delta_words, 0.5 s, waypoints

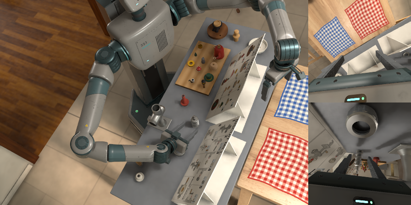R -101 1444 625, 48 56 67, -81 0 58, 64. L 286 1190 669, 0 100 0, -78 0 -63, 128. Base. Camera 2275, -17 86 47, 98 19 0

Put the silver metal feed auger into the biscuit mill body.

R right 27 down 32 away 36 L right 0 tipaway 0
